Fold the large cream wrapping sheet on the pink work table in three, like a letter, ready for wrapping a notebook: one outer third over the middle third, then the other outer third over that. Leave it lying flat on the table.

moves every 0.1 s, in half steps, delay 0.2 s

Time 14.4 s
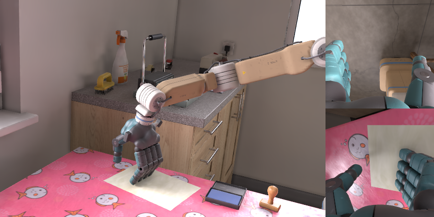C517 R487644553482597514578523442086t500442680i543554683m514554683r486554683l457554683e565566594 L697651384500600501407500538157t500597680i543407683m514407683r486407683l457407683e734582458

R526508538501536503500
R527508541502534501500
R527510541498534499500i500502501m500502501r500501500
R528512539494534498500i500502501m500502501
R528512539494534498500
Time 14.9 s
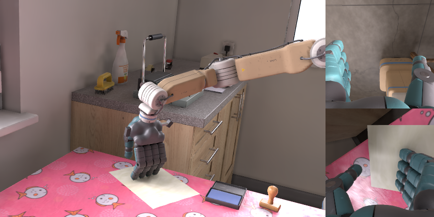C517 R492644562488598518555522420087t500442680i543555683m514555683r486555683l457555683e565564601 L697651384500600501407500538157t500597680i543407683m514407683r486407683l457407683e734581458

R528512539494534498500l500499500
R530512540494536500500l500499500
R530512538496536500500
R529512535496532499500r500499500
R528512532494530500500i500500501m500500501
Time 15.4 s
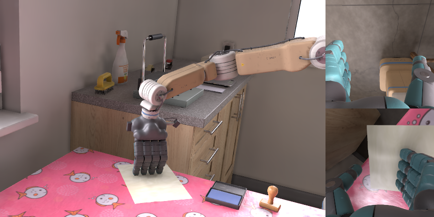C517 R498645570497599512527513404088t500442680i543556684m514556684r486556684l457556684e566557609 L697651384500600501407500538157t500597680i543407683m514407683r486407683l457407683e734581458

R523512528496522500500
R517510522497514501500r500498500
R512508513500506500500i500499500m500499500
Rr500497500
Ri500498500m500498500
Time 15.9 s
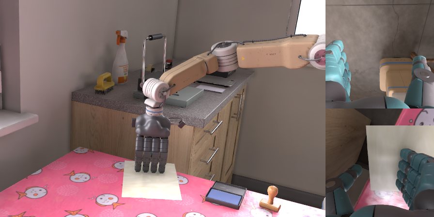C517 R503646576500600503502503400088t500442680i543557684m514557684r486557684l457557684e568550617 L697651384500600501407500538157t500597680i543407683m514407683r486407683l457407683e734581458

Rr500497500l500498500
R509506510504500501500
R511514517489500500500i500498500m500498500r500497500l500498500
R511520521475498499500
R510524523470498499500r500497500l500499500
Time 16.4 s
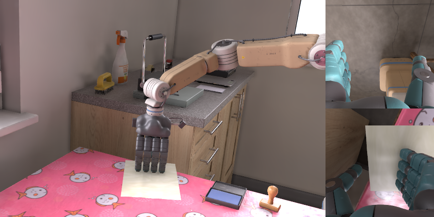C517 R504647576500600501502501400087t500443680i543556683m514556683r486555683l457555683e568549618 L697651384500600501407500538157t500597680i543407683m514407683r486407683l457407683e734581458

R511522521470500501500t500502500i500496500m500496500r500496500l500497500
R509516514478500500500t500503500i500498500m500498500r500498500l500499500
R506510507487500499500t500502500r500498500l500498500
R504508500491500501500t500503500
R505506498491500501500t500509499i500496500m500496500r500496500l500496500
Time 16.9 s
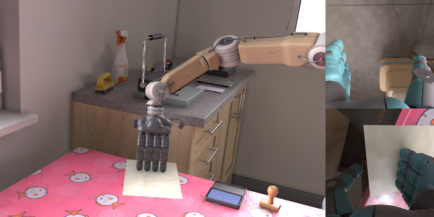C517 R505651579501596473502473404085t500444680i543555683m514555683r486555683l457555683e572547625 L697651384500600501407500538157t500597680i543407683m514407683r486407683l457407683e734581458

R505506498491500501500t500505500i500495500m500495500r500495500l500495500
R506506496491500501500t500505500i500495500m500495500r500495500l500495500
R505506498491500501500i500495500m500495500r500495500l500495500
R505504498494500500500t500504500i500495500m500495500r500495500l500495500
R506498496509500499500i500495500m500495500r500495500l500495500
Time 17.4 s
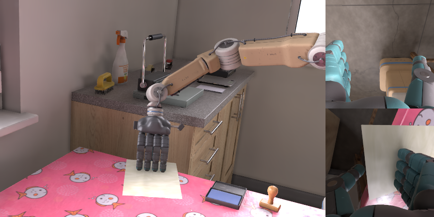C517 R505652578501593463502463407075t500449680i543551683m514551683r486551683l457551683e573549626 L697651384500600501407500538157t500597680i543407683m514407683r486407683l457407683e734581458

R507490494523500501500t500505500i500495500m500495500r500495500l500495500
R507488494532500502500i500495500m500495500r500495500l500495500
R507488494536500501500t500505500i500495500m500495500r500495500l500495500
R507490494536500501500
R507492494536498501500t500505500i500496500m500496500r500496500l500496500
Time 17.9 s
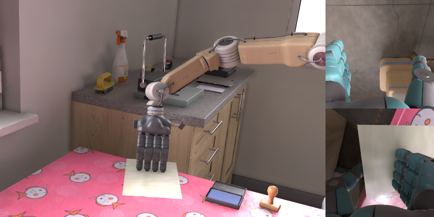C517 R505650576501597475502475403065t500454680i543545683m514545683r486545683l457545683e571547624 L697651384500600501407500538157t500597680i543407683m514407683r486407683l457407683e734581458

R506494496536498501500i500496501m500496501r500496501l500496501
R508496497536500501500t500505500i500496501m500496501r500496501l500496501
R508496497538500502500i500496501m500496501r500496501l500496501
R506498496540498503500t500505500i500495500m500495500r500495500l500495500
R503504497529496503500t500505500i500495500m500495500r500495500l500495500
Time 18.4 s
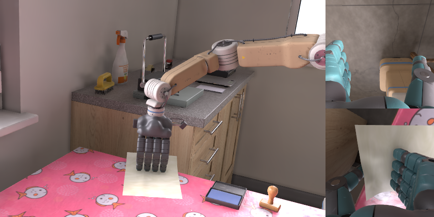C517 R505646574500600503502503400055t500459680i543540683m514540683r486540683l457540683e568549618 L697651384500600501407500538157t500597680i543407683m514407683r486407683l457407683e734581458

R498508499514490501500t500505500i500495500m500495500r500495500l500495500
R490510503508480501500t500505500i500496500m500496500r500496500l500496500
R485510500506474502500t500505500i500496500m500496500r500496500l500496500
R484510496504472501500t500505500i500496501m500496501r500496501l500496501
R483510493504470501500t500505500i500497501m500497501r500497501l500497501
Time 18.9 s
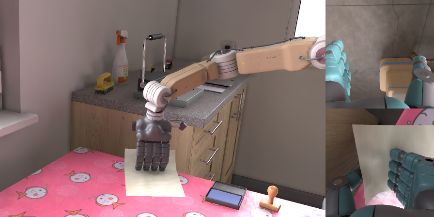C517 R503645572498598517513517402042t500465680i543532683m514532683r486532683l457532683e567557610 L697651384500600501407500538157t500597680i543407683m514407683r486407683l457407683e734582458

R483510493504470501500t500505500i500497501m500497501r500497501l500497501
R485510494503472503500t500505500i500497501m500497501r500497501l500497501
R488510493507472505500t500505500i500497501m500497501r500497501l500497501
R488508491512470507500t500505500i500497501m500497501r500497501l500497501
R489508489515470510500t500505500i500497501m500497501r500497501l500497501
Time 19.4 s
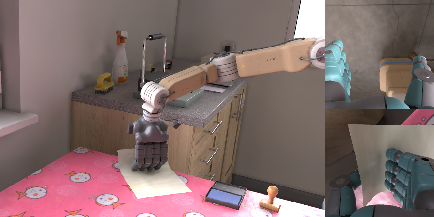C517 R498646569493598517539518410027t500471680i543524683m514524683r486524683l457524683e566560607 L697651384500600501407500538157t500597680i543407683m514407683r486407683l457407683e734581458

R489508489518470514500t500505500i500497501m500497501r500497501l500497501
R491508490519470516500t500505500i500497501m500497501r500497501l500497501
R493510491519470516500t500505500i500497501m500497501r500497501l500497501
R493510491519470518500t500505500i500497501m500497501r500497501l500497501
R495508491516472519500t500505500i500498501m500498501r500498501l500498501
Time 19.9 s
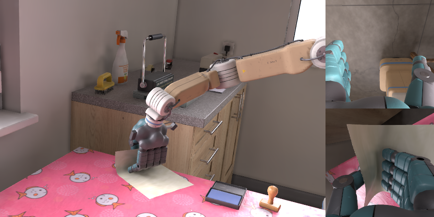C517 R493646565476593528561537430010t500478680i543514682m514514682r486514682l457514682e568567604 L697651384500600501407500538157t500597680i543407683m514407683r486407683l457407683e734581458

R493508495516470519500t500505500i500498501m500498501r500498501l500498501
R493506497516472519500t500505500i500498501m500498501r500498501l500498501
R497504497514478520500t500505500i500498501m500498501r500498501l500498501
R501504498512484520500t500501500i500497501m500497501r500497501l500497501
Ri500497501m500497501r500497501l500497501
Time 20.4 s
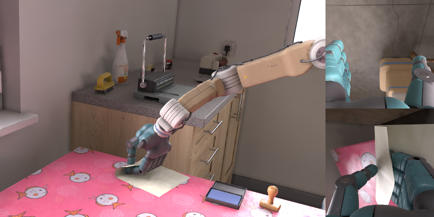C517 R491647563455583532568555451002t500482681i543509683m514509683r486509683l457509683e571572605 L697651384500600501407500538157t500597680i543407683m514407683r486407683l457407683e734581458

Rt500500499i500496500m500496500r500496500l500496500
Rt500508497i500499499m500499499r500499499l500499499
Rt500517493i500496498m500496498r500496498l500496498
Rt500524490i500494497m500494497r500494497l500494497
R504498501t500523490
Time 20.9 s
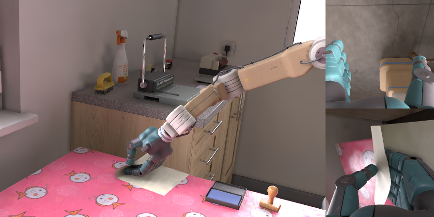C517 R490647563448579533566561457000t500482681i543505683m514505683r486505683l457505683e573576606 L697651384500600501407500538157t500597680i543407683m514407683r486407683l457407683e734581458

R505496498495508491500t500516493i500498498m500498498r500498498l500498498
R507494494488518482500t500506498i500503500m500503500r500503500l500503500
R510494491483524478500t500494500i500513501m500512501r500512501l500513501
R510494491483524478500t500497501i500508501m500508501r500508501l500508501
R512496492480524479500t500491501i500513501m500513501r500513501l500513501
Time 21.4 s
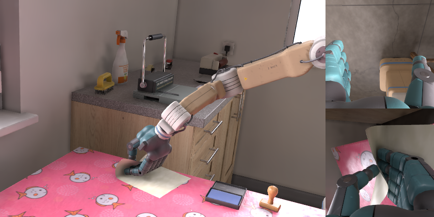C517 R491647562458585532567553448000t500486680i543507682m514507682r486507682l457507682e571574604 L697651384500600501407500538157t500597680i543407683m514407683r486407683l457407683e735582458

R513498494479524481500t500496501i500509502m500509502r500509502l500509502
R512500496479522481500t500492501i500515502m500515502r500515502l500515502
R512496496481522484500t500497500i500511502m500511502r500511502l500507502
R509468499488514491500t500492500i500516501m500516501r500516501l500511501
R505434504t500497500i500510501m500510501r500510501l500504501
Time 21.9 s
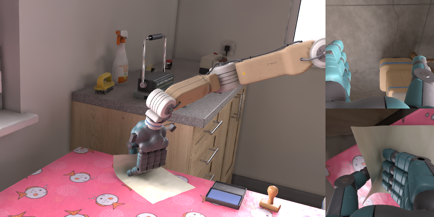C517 R493646560480595523561531427015t500479681i543519683m514519683r486519683l457519683e567568600 L697651384500600501407500538157t500597680i543407683m514407683r486407683l457407683e735582458

R502408507t500492500i500506500m500506500r500506500l500504500
R502404507501500503500t500495500i500499500m500499500r500499500l500498500
R501406509504500501500t500491500i500502500m500502500r500502500l500502500
R500412506504500501500
R500446504
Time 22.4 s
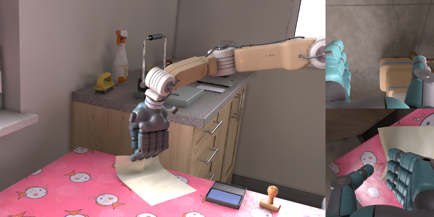C517 R494627560482596522558528424032t500471681i543529684m514529684r486529684l457529684e564554605 L697651384500600501407500538157t500597680i543407683m514407683r486407683l457407683e735582458

R502478505
hold
R503496503
hold
hold
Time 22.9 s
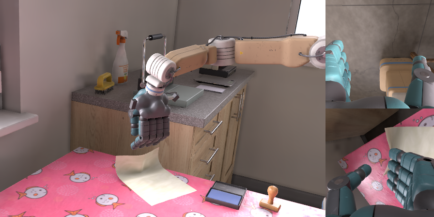C517 R493618560482596523558529424040t500466681i543531684m514531684r486531684l457531684e562545606 L697651384500600501407500538157t500597680i543407683m514407683r486407683l457407683e735582458

R505492504
R507490505
hold
hold
R505494504
hold
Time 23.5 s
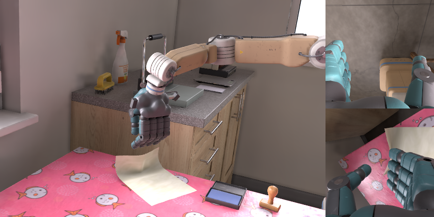C517 R494618560482596523558529424040t500465681i543531684m514531684r486531684l457531684e562544606 L697651384500600501407500538157t500597680i543407683m514407683r486407683l457407683e735582458

hold
R505488504t500497499i500503499m500503499r500503499l500503499
R505476504t500500499i500500499m500500499r500500499l500500499
R503468503t500495500i500505500m500505500r500505500l500505500
R503468503t500499500i500501500m500501500r500501500l500501500
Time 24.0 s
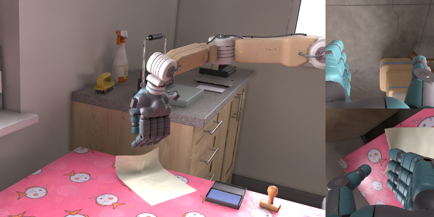C517 R494617561482596523558529424041t500465681i543532684m514532684r486532684l457532684e562543606 L697651384500600501407500538157t500597680i543407683m514407683r486407683l457407683e735582458

R503470503t500493500i500507500m500507500r500507500l500507500
R505472504t500499500i500501500m500501500r500501500l500501500
R503474503500498500500t500494500i500506500m500506500r500506500l500506500
R503478499500494500500t500498500i500501500m500501500r500501500l500501500
R503482493498484499500t500493500i500506500m500506500r500506500l500506500
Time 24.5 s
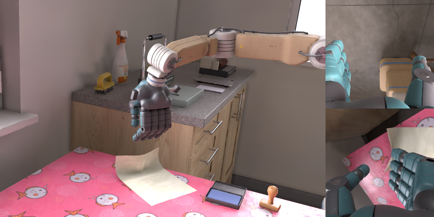C517 R494610560482596523558529424050t500461680i543537684m514537684r486537684l457537684e562536606 L697651384500600501407500538157t500597680i543407683m514407683r486407683l457407683e735582458

R501486487496472499500t500498500i500501500m500501500r500501500l500501500
R500490483495458496500t500494500i500506500m500506500r500506500l500506500
R500492478494446493500t500498500i500501500m500501500r500501500l500501500
R501494475493434491500t500493500i500506500m500506500r500506500l500506500
R500498472494422489500t500498500i500501500m500501500r500501500l500501500
